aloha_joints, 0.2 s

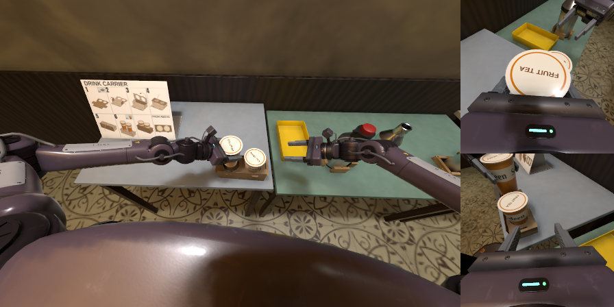R joints 54 65 -80 89 -30 35 -138, 522 -190 154, 22 84 -50, 97 -25 0, 70. L joints 63 60 -98 116 -6 -11 -114, 485 46 173, 49 -69 -53, -82 -58 0, 85. Torso joints 832. Base. Camera 125 9 709, 53 7 -84, 13 -99 0
[1.094, 1.054, -1.718, 2.032, -0.107, -0.186, -1.988, 0.77, 0.950, 1.134, -1.388, 1.553, -0.530, 0.613, -2.412, 0.64, 0.832, 0.000, 0.000, 0.000]

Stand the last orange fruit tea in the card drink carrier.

[1.048, 1.022, -1.734, 1.980, -0.058, -0.171, -2.029, 0.73, 0.949, 1.134, -1.388, 1.553, -0.530, 0.613, -2.412, 0.64, 0.832, 0.000, 0.000, 0.000]
